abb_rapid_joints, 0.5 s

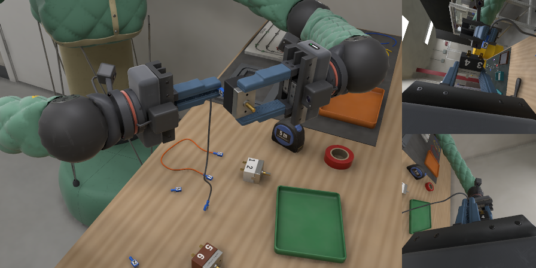R joints 71 19 -52 70 -41 64 -157, 935 85 299, -18 98 -1, -1 1 100, 4. L joints 72 33 -53 71 141 -54 23, 1006 111 316, 17 -99 0, 0 0 -100, 44. Torso joints 573. Camera 1431 -105 643, -73 26 -63, 33 94 0
T_ROB_R: MoveAbsJ [71.0,19.2,-52.3,69.6,-41.4,63.7,-157.3], vmax, fine, tool0;
T_ROB_R: g_MoveTo 3.7;
T_ROB_L: MoveAbsJ [71.9,33.2,-52.9,71.0,141.3,-54.0,22.9], vmax, fine, tool0;
T_ROB_L: g_MoveTo 44.4;
Set_torso [572.8];

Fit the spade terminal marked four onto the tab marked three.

T_ROB_R: MoveAbsJ [70.8,19.0,-52.0,69.7,-41.2,63.3,-157.3], vmax, fine, tool0;
T_ROB_R: g_MoveTo 0.0;
T_ROB_L: MoveAbsJ [71.9,33.2,-52.9,71.1,141.4,-53.9,22.9], vmax, fine, tool0;
T_ROB_L: g_MoveTo 34.5;
